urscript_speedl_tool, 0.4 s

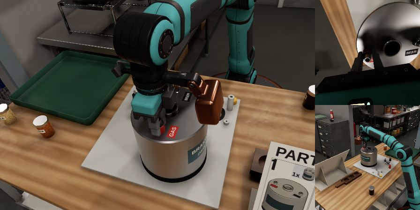R -46 429 371, 0 100 0, 35 0 94, 26. Base. Camera 652, -8 70 71, 99 11 0

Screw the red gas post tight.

speedl(in_tool([0.000, 0.000, 0.000, 0.00, 0.01, 2.01]), a=5)
rq_move(254)
set_base([0.000, 0.000, 0.000])
